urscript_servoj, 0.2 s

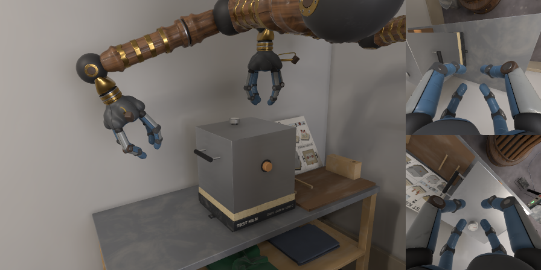R joints 36 88 -81 108 90 -99 -13, 646 -102 448, 1 0 -100, 11 99 0, 58, tips 0 -38 179, 38 0 179, 0 39 179, -39 0 179. L joints -19 98 107 97 -88 -98 -124, 662 372 348, 2 -45 -89, -67 65 -35, 53, tips 0 36 179, 36 0 179, 0 -36 179, -36 0 179. Torso joints 481. Base. Camera -170 613 600, 85 -46 -26, -49 -87 -5
servoj([0.6354, 1.5291, -1.4148, 1.8795, 1.5629, -1.7245, -0.2253]) # right
rq_move(180) # right
set_thumb([0.000, -0.038, 0.179]) # right
set_index([0.038, 0.000, 0.179]) # right
set_middle([0.000, 0.039, 0.179]) # right
set_ring([-0.039, 0.000, 0.179]) # right
servoj([-0.3401, 1.7026, 1.8726, 1.6964, -1.5339, -1.7092, -2.1613]) # left
rq_move(186) # left
set_thumb([0.000, 0.036, 0.179]) # left
set_index([0.036, 0.000, 0.179]) # left
set_middle([0.000, -0.036, 0.179]) # left
set_ring([-0.036, 0.000, 0.179]) # left
set_torso([0.481])
set_base([0.000, 0.000, 0.0000])

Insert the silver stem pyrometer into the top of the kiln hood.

servoj([0.6488, 1.5253, -1.4124, 1.8947, 1.5748, -1.7354, -0.2221]) # right
set_index([0.039, 0.000, 0.179]) # right
servoj([-0.3399, 1.7022, 1.8724, 1.6952, -1.5333, -1.7084, -2.1603]) # left
set_index([0.037, -0.001, 0.179]) # left
set_base([0.000, 0.000, -0.0002])
